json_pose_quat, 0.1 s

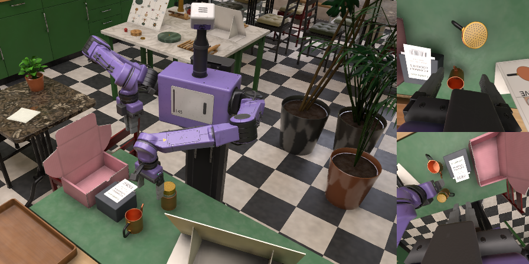R 446 -107 339, 0 0 -100, -37 -93 0, 16. L 529 8 148, -1 0 -100, 25 97 0, 86. Base. Camera 1367 506 1089, -77 -29 -57, -38 92 4
{"right": {"position": [0.446, -0.107, 0.339], "rotation": [0.000, -0.982, 0.187, 0.000], "gripper": 0.016}, "left": {"position": [0.529, 0.008, 0.148], "rotation": [0.007, -0.125, -0.992, -0.001], "gripper": 0.086}, "base": [0.000, 0.000, 0.000]}

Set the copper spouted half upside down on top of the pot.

{"right": {"position": [0.445, -0.107, 0.339], "rotation": [0.001, -0.982, 0.187, 0.000], "gripper": 0.015}, "left": {"position": [0.576, -0.013, 0.144], "rotation": [0.001, 0.117, -0.993, -0.002]}}
